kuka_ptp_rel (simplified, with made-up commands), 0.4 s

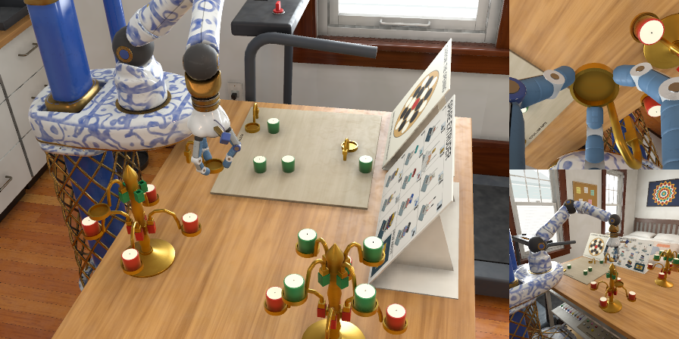R joints 3 45 -66 94 43 71 90, 390 -351 229, -1 0 -100, -98 -20 0, 41, tips 0 -28 146, 25 14 146, -24 15 146. Torso joints 574. Base. Camera 832 -1457 1050, -24 78 -58, 97 25 -6

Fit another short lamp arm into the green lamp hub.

PTP_REL {A1 17.72, A2 7.14, A3 0.35, A4 -14.62, A5 4.18, A6 7.97, A7 5.00}
GRIP(25.8)
